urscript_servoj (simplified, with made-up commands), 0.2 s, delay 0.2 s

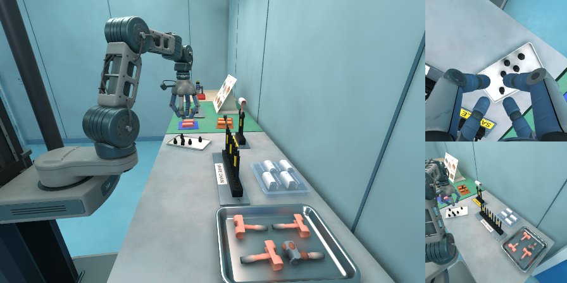R joints 4 -63 18 88 0 74 -15, 430 330 177, -1 -1 -100, 27 96 -1, 36, tips 0 -26 157, 28 0 157, 0 29 157, -28 0 157. Torso joints 535. Base. Camera 446 -592 435, 11 91 -40, 99 -12 0
servoj([0.0636, -1.0913, 0.3123, 1.5443, -0.0070, 1.2948, -0.2624])
rq_move(198)
set_thumb([0.000, -0.026, 0.157])
set_index([0.028, 0.000, 0.157])
set_middle([0.000, 0.029, 0.157])
set_ring([-0.028, 0.000, 0.157])
set_torso([0.535])
set_base([0.000, 0.000, 0.0000])

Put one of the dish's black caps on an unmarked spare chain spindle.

servoj([0.0205, -1.0516, 0.4565, 1.5261, -0.0048, 1.1595, -0.2252])
rq_move(249)
set_thumb([0.000, -0.017, 0.153])
set_index([0.014, 0.000, 0.151])
set_middle([0.000, 0.014, 0.151])
set_ring([-0.014, 0.000, 0.151])
set_base([0.000, 0.000, -0.0001])
